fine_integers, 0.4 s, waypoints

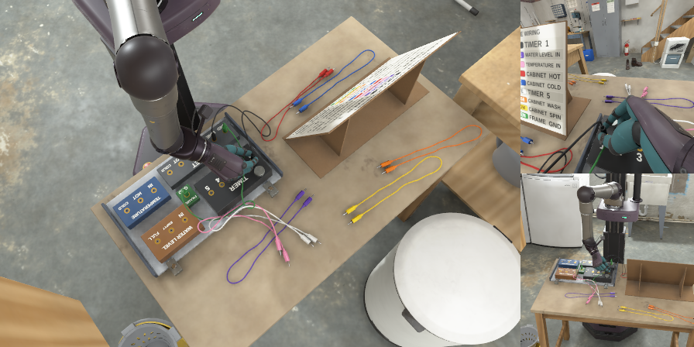R 413 19 68, -1 67 -74, 100 1 0, 1, tips 16 34 124, 16 56 126, 7 45 63, -10 43 56, -22 42 51. Base. Camera 845 -233 1149, -33 21 -92, 63 77 -5
41295,1925,6790,-17822,-18029,-6852,145,1612,3431,12441,1592,5629,12590,663,4523,6266,-998,4287,5621,-2184,4179,5104,0,0,0

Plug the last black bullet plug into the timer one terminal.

41284,1927,7152,-17831,-18029,-6825,58,1535,4345,12198,1694,4678,12288,660,4518,6247,-1015,4273,5598,-2148,4178,5101,17,3,0
